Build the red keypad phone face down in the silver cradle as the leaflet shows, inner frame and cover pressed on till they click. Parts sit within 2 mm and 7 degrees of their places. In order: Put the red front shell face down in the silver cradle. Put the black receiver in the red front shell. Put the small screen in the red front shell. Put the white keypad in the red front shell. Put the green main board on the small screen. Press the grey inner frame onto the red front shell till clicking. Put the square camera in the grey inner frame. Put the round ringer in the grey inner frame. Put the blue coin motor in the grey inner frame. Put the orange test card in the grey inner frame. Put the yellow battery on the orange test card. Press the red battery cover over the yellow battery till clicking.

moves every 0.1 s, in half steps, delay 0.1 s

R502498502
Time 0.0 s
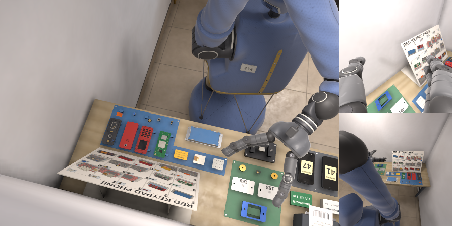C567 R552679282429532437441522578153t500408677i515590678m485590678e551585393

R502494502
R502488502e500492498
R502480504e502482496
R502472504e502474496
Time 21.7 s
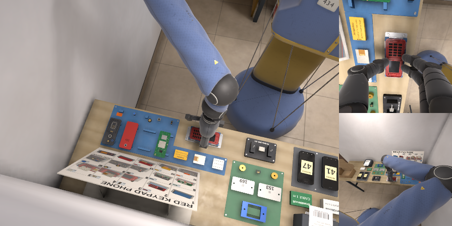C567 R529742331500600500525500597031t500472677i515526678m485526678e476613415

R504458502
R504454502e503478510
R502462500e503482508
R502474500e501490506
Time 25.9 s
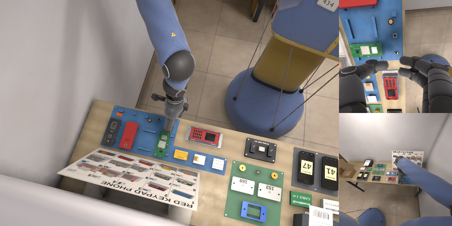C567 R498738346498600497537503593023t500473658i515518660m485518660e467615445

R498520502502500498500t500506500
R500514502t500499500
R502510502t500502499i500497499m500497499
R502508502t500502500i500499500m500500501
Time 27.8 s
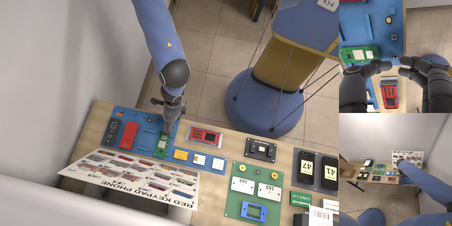C567 R497746346500600498537502593014t500481659i515518660m485517660e466619443

R502510500500498502500
R504510502
R504508502500500500500e500504496
R502504502e500504498
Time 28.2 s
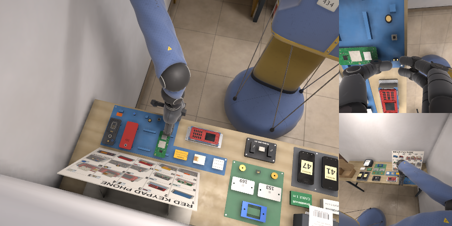C567 R497749346499600498536502593014t500481659i515518660m485517660e466621441

R500500500e500504498
hold
hold
hold
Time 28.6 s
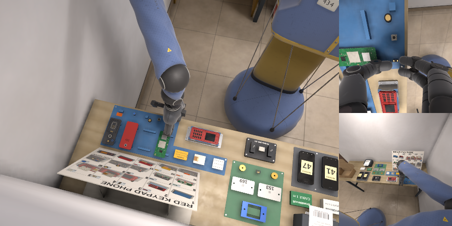C567 R497751346499600499536502593014t500481659i515518660m485517660e466621441

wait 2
R502494502
hold
R504498502
R504500500
R502500500
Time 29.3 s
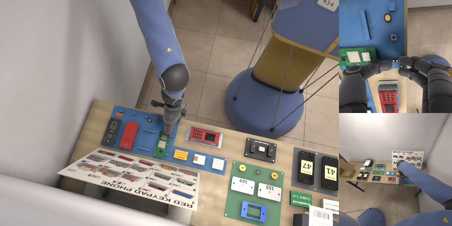C567 R497751346500600498536502593014t500481659i515518660m485517660e466621441

hold
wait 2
Rt500505500i500495500m500495500
hold
Rt500505500i500495500m500495500
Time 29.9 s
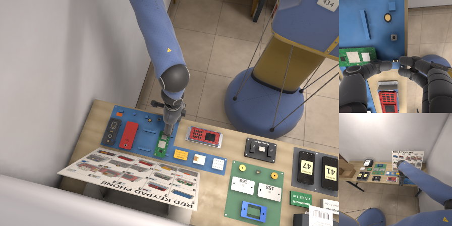C567 R497751346499600498536502593010t500483659i515516660m485515660e466621441

Rt500501500i500498500m500495500
Rt500499499i500499499m500495500
Rm500495500
Rt500502499i500498499m500500499
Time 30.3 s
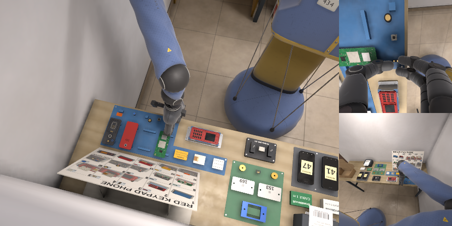C567 R497751346499600498536502593006t500485659i515515661m485510660e466621441

Rt500503499i500498499
Ri500497499m500501499
hold
hold
R502490502
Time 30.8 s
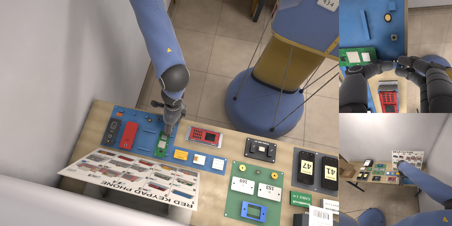C567 R497751346499600498536502593005t500485659i515515661m485510659e466621441

R504480502
R506468499498500502500
R514460496494500505500
R531452492487500512500
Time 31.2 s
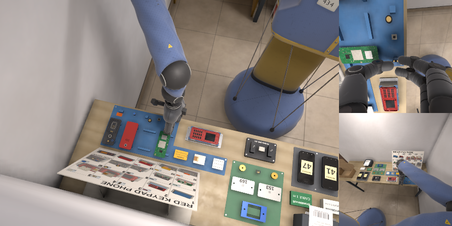C567 R498746346498600497536503593005t500485659i515515661m485510659e466619442

R547448487480500516500e503478512
R562454481474500519500e504480504
R572466478472500519500e505488489
R581476473475500513500e510490465
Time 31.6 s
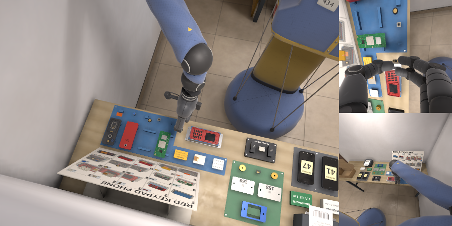C567 R508737342486597481535522591005t500485659i515515661m485509659e467615444

R589482468483500506500e514488444
R592492463498498496500e521486423
R590502463511498487500e527486416
R580506465522500483500e528492412
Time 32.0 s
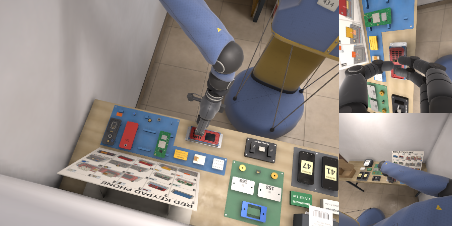C567 R529735333486596475534528590005t500485659i515515661m485509659e473609426

R567512470528500483500e527502416
R556522476528500483500e527510422
R546528479526500485500e524514431
R531530488519500490500
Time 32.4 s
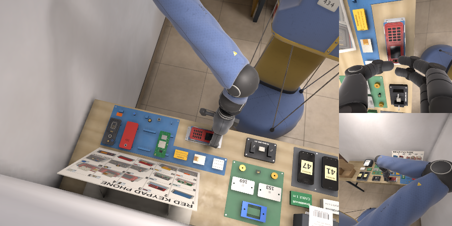C567 R541740328498600495537505593005t500485659i515515661m485509659e480610407

R515524494
R506512499502500498500
R502502502
hold
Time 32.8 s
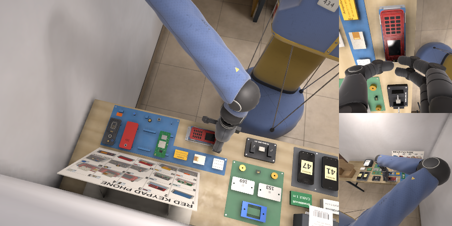C567 R543743327500600500537500593005t500485659i515515661m485509659e481612403

hold
hold
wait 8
R502502500500498500500
R502508500500496502500
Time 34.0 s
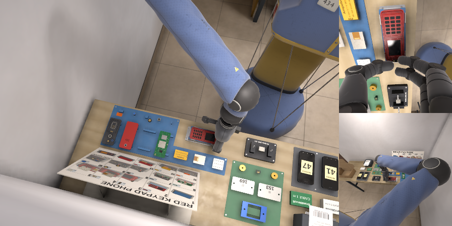C567 R543743327500600499537501593005t500485659i515515661m485509659e481612403

R502510500
R504510500
R504508500
R502504502
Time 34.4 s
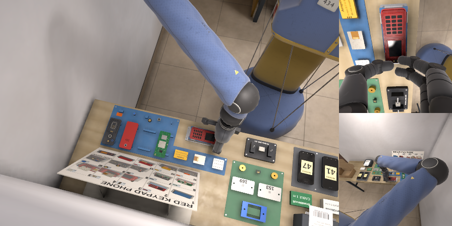C567 R543746327499600499535501594005t500485659i515515661m485509659e481614402

R502500502
R502500502
hold
hold
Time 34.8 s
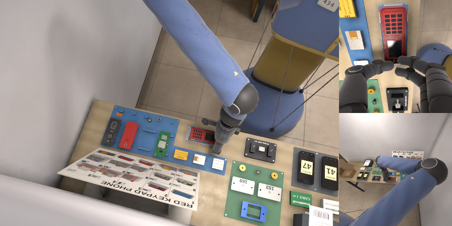C567 R543747327499600499535501594005t500485659i515515661m485509659e481614402

hold
R502494500
R502492500
hold
R504498502
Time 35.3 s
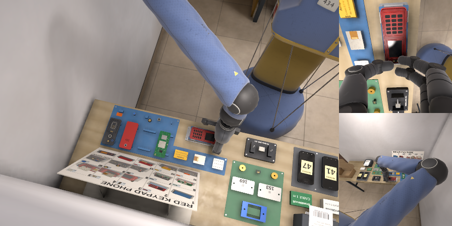C567 R543747327499600499535501594005t500485659i515515661m485509659e481614402

R504500502
R502500500
hold
hold
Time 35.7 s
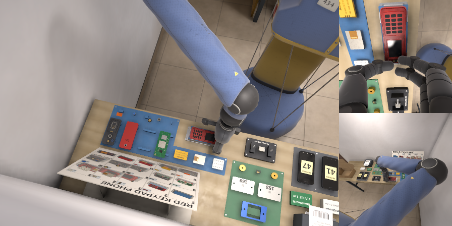C567 R543747327499600499535501594005t500485659i515515661m485509659e481614402

hold
Rt500501499i500498499
Rt500499500i500499500
Rt500498500i500502500m500502500
Rt500497500i500503500m500503500
Rt500497500i500504500m500507500
Ri500502500m500506501
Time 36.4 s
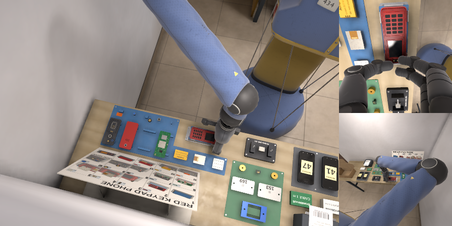C567 R543747327499600499535501594008t500483659i515516661m485511659e481614402

hold
hold
Ri500500499
Rm500501500
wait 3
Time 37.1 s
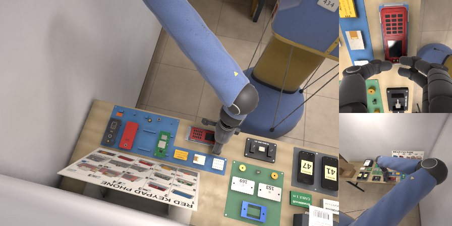C567 R543747327499600499535501594014t500481659i515518660m485517660e481614402

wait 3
R502486502500498500500t500492500i500508500m500509500
R500474500498494500500t500486500i500514500m500515500
R495470494494482503500
R490474487493468505500m500508500e499482512
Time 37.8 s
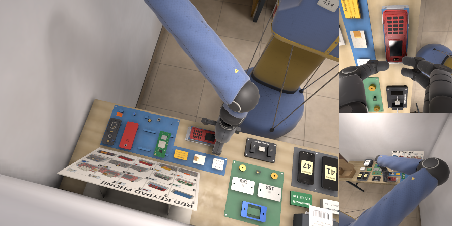C567 R542743326499600497529503596037t500469659i515528660m485529660e481612404

R484478482489456507500e500480514
R480482480489448511500e496484517
R480488480489444511500e498488514
R479492478491442511500e499492510
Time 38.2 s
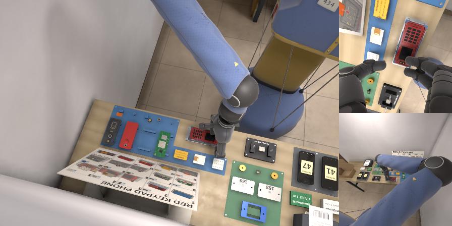C567 R538740322495599490497510599043t500467659i515531660m485532660e481609406

R477492476495442513500
R477494476499444512500
R479498474503444510500
R479500474505442509500
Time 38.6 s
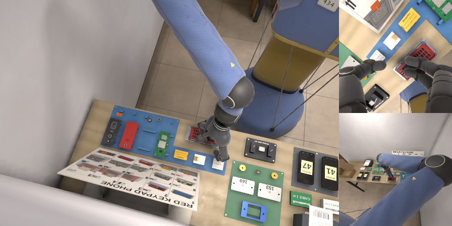C567 R533739317492599486455509589043t500467659i515531660m485532660e481606407

R477502476509442507500e510492485
R477504476511442505500e504514483
R479506474514444502500e500532480
R477512476516446500500
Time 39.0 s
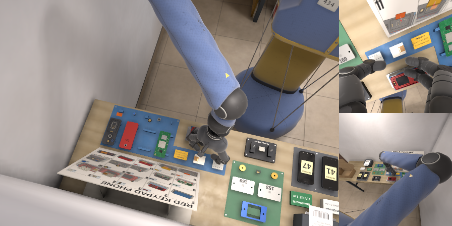C567 R527741311494599492418500557043t500467659i515531660m485532660e483608402

R479516476514448498500
R484520480512454497500
R490522487510470497500
R495522493506484499500e500530482
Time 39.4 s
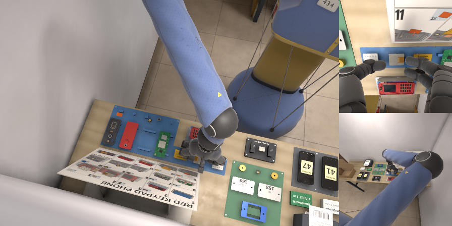C567 R523745307498600499404498529043t500467659i515531660m485532660e485609397

R500512498502492500500
hold
hold
hold
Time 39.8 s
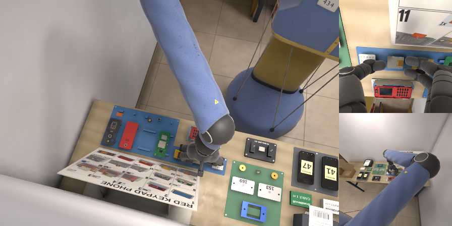C567 R522748306499600501403498524043t500467659i515531660m485532660e485612395

R502498500
hold
hold
hold
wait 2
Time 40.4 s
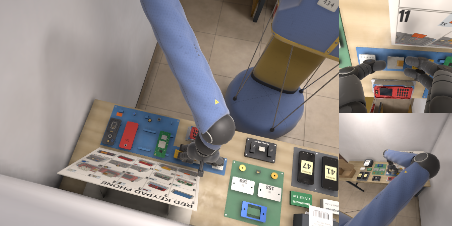C567 R522748306498600501403498524043t500467659i515531660m485532660e485613395

hold
R502500502
R502504504498500502500
R502508504
R504508504500502502500
R502506502
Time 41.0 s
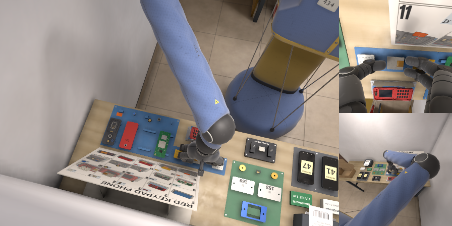C567 R522749307497600500403497525043t500467659i515531660m485532660e485613395

R502502500
R502500500
hold
R502498502
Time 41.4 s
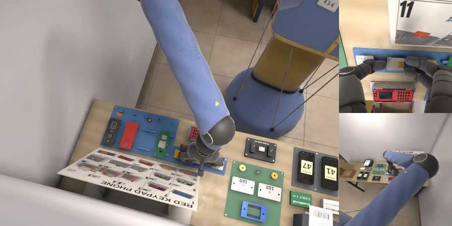C567 R522751307497600501403497525043t500467659i515531660m485532660e485614394

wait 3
Rt500507500i500495500m500495500
hold
Ri500495500m500495500
Rt500499499i500499500m500499500
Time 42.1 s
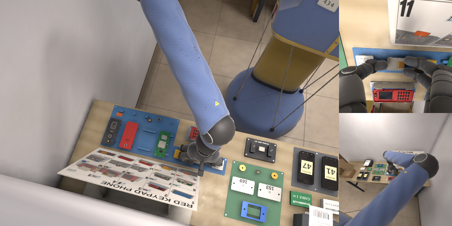C567 R522751307497600501403497525036t500471660i515529660m485529660e485614394

Rt500501498i500498499m500498499
Rt500502498
Ri500498499m500498499
Rt500503499i500497499
Rm500497499
hold
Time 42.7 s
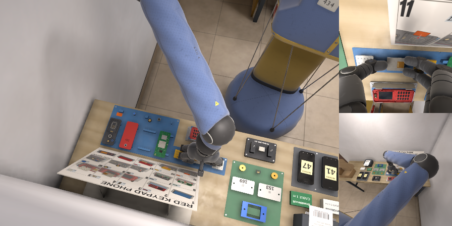C567 R522751307497600501403497525036t500470659i515529660m485529660e485614394

hold
R502484502
R504472504498500500500
R512456517492500503500
R520450536489498507500
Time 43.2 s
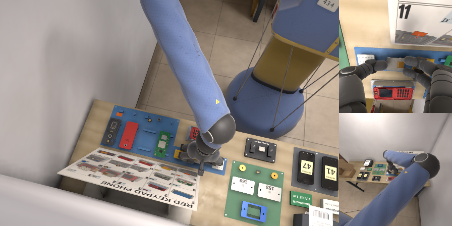C567 R522748307497600500403497525036t500470659i515528660m485528660e485613395

R531454559487500508500e478474557
R543470578489500505500e477480559
R543492580502500498500
R538512568515500492500
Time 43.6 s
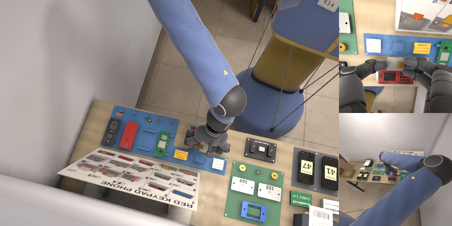C567 R528739318492599491403495525036t500470659i515528660m485528660e481607407

R525522541517500492500
R514522520511500495500
R507514509508500497500
hold
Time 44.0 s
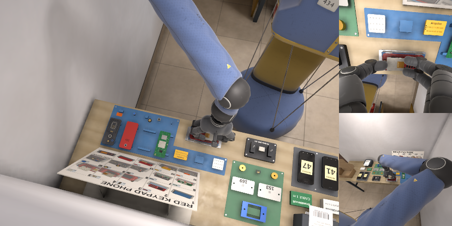C567 R534744329497600500403497525036t500470659i515528660m485528660e480609407

hold
hold
hold
hold
hold
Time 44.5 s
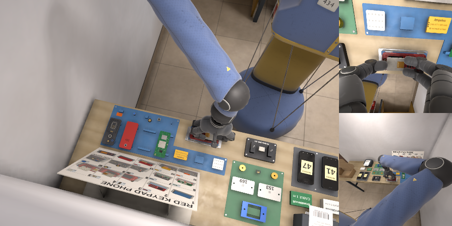C567 R534744329497600501403497525036t500470659i515528660m485528660e480609407

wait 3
R502500500498500502500
R502504500496500502500
R504508502
R502508502
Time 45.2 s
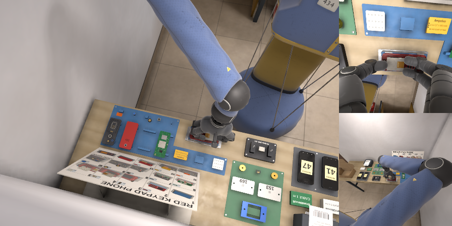C567 R534745329496600500403497525036t500470659i515528660m485528660e480610406

R502504500
R502502500
hold
hold
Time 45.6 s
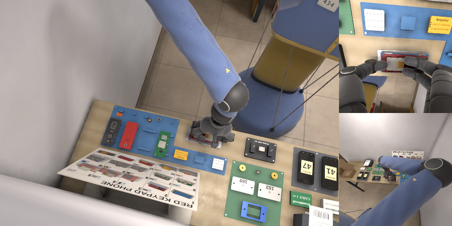C567 R534747329496600500403497525036t500470659i515528660m485528660e480611406

R502498502
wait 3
Rt500502499i500498499m500499499
Rt500499500i500499500m500499500
Rt500498500i500502500m500502500
Rt500497500i500503500m500503500
hold
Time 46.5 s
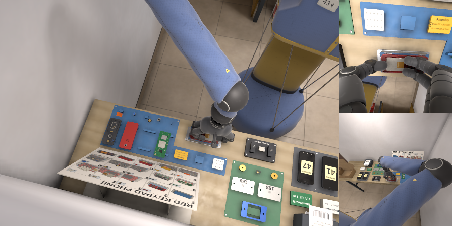C567 R534747329496600499403497525037t500469659i515528660m485528660e480611406

hold
hold
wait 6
R504486500t500501500m500499500
R506472495496500502500
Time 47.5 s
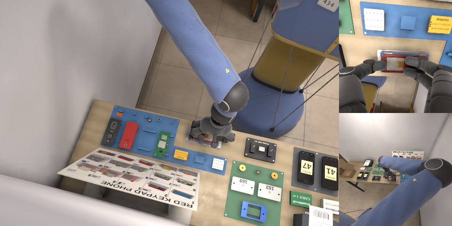C567 R534747329496600499403497525042t500467659i515531660m485531660e480611406

R509464477489500505500e506480501
R515466454483500508500
R524478427487500506500
R526496410494500501500
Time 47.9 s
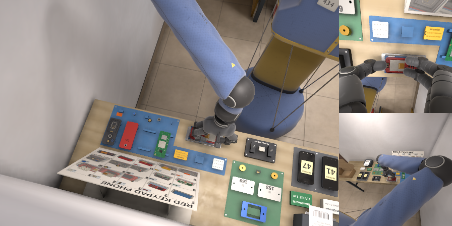C567 R535741324493599492403495525041t500468659i515531660m485531660e481607405

R524516411507500493500
R520528425519500490500
R513530454515500492500e533524438
R508526481507500495500
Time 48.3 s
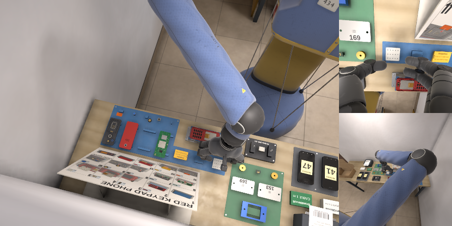C567 R540745304497600499403498525041t500468659i515531660m485530660e491611387

R504514498
hold
R502496502
hold
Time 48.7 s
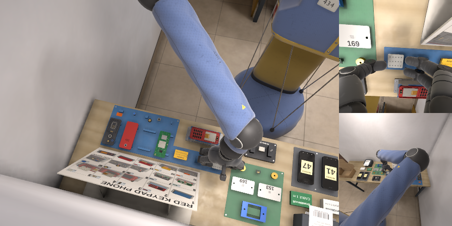C567 R541748303499600501403499525041t500468659i515531660m485530660e492612385

hold
hold
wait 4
R502502500
R502506500498500502500
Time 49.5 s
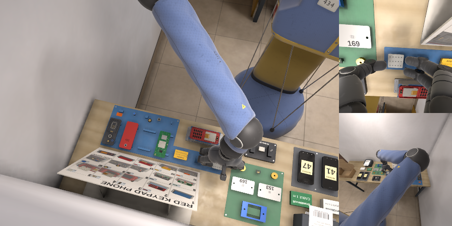C567 R541748303499600501403499525041t500468659i515531660m485530660e492612385

R502508502
R502506502
R502506502
R502504500
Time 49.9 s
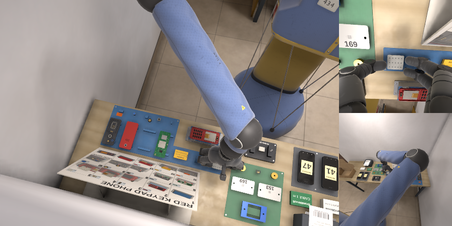C567 R541750303498600500403498525041t500468659i515531660m485530660e492613385

R502502500
hold
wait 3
Rt500505500i500495500m500495500
hold
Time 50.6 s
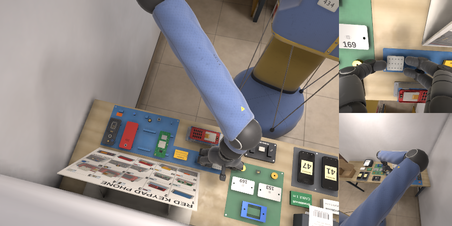C567 R540751303498600500403498525041t500468659i515531660m485530660e491614385

Ri500495500m500495500
Rt500498500i500495500m500499500
Rt500500499i500499499m500498499
Rt500502498i500498498m500497498
